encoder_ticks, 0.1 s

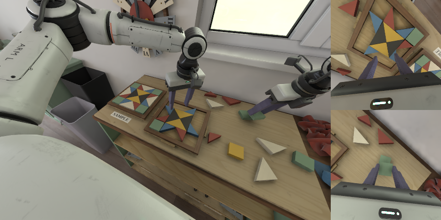R joints 94 37 -89 80 -91 76 11, 611 -173 75, 28 17 -95, 55 -84 1, 48. L joints 112 29 -109 96 100 -83 107, 494 147 77, 10 11 -99, -70 72 0, 63. Torso joints 293. Base. Head 27 46. Camera 141 37 423, 62 31 -72, 45 -89 0
3118,2465,1039,2963,1007,2908,2173,48,3323,2374,805,3138,3191,1103,3271,63,293,0,0,2048,2354,2575

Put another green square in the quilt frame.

3121,2467,1035,3098,961,2919,2375,43,3312,2366,781,3061,3140,1114,3203,63,296,0,0,2048,2355,2574
